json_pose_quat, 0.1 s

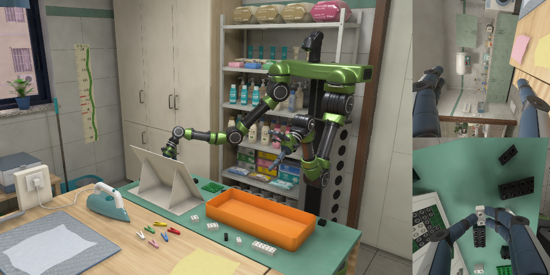R 703 -451 56, 0 0 -100, -96 -26 0, 10, tips 0 -14 145, 12 13 147, -12 13 147. L 604 355 407, 97 25 0, 0 0 -100, 126, tips 0 75 145, 12 -74 147, -12 -74 147. Base. Camera 1443 1316 840, -47 -83 -29, -87 49 0
{"right": {"position": [0.703, -0.451, 0.056], "rotation": [0.001, -0.795, 0.607, -0.002], "gripper": 0.010, "thumb": [0.000, -0.014, 0.145], "index": [0.012, 0.013, 0.147], "middle": [-0.012, 0.013, 0.147]}, "left": {"position": [0.604, 0.355, 0.407], "rotation": [0.559, -0.560, 0.432, -0.433], "gripper": 0.126, "thumb": [0.000, 0.075, 0.145], "index": [0.012, -0.074, 0.147], "middle": [-0.012, -0.074, 0.147]}, "base": [0.000, 0.000, 0.000]}

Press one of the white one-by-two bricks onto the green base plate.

{"right": {"position": [0.672, -0.384, 0.061], "rotation": [-0.005, -0.802, 0.597, 0.005], "gripper": 0.000, "thumb": [0.000, 0.000, 0.139], "index": [0.012, 0.001, 0.142], "middle": [-0.012, 0.001, 0.142]}, "left": {"rotation": [0.558, -0.560, 0.432, -0.434]}}
